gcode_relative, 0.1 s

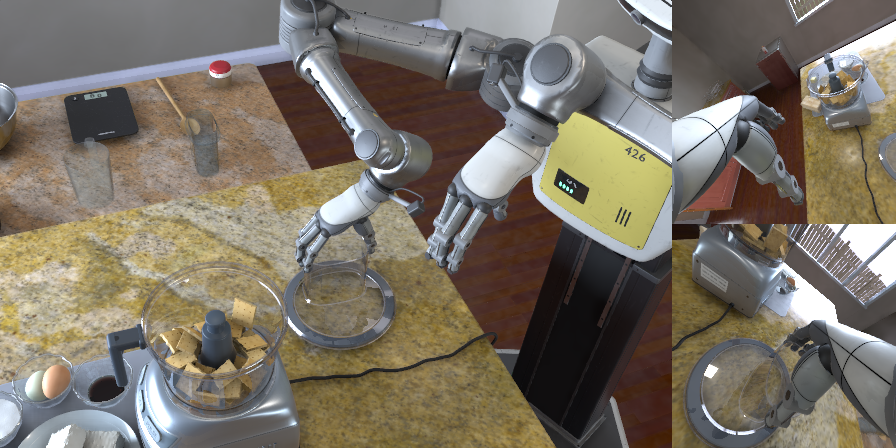R 463 -284 115, 0 0 -100, 89 -46 0, 104, tips 9 -10 132, 26 114 132, 7 117 134, -12 114 131. L 527 0 441, 0 0 -100, -100 0 0, 104, tips 9 10 133, 25 -112 135, 7 -113 135, -11 -113 131. Camera 1173 376 1157, -52 -49 -70, -72 70 4

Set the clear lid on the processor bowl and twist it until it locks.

T1 G91 G1 X-0.8 Y-0.5 Z4.1 A0.0 B0.0 C0.0 S93.7
T1 M100 (middle) -0.6 -1.1 -0.9
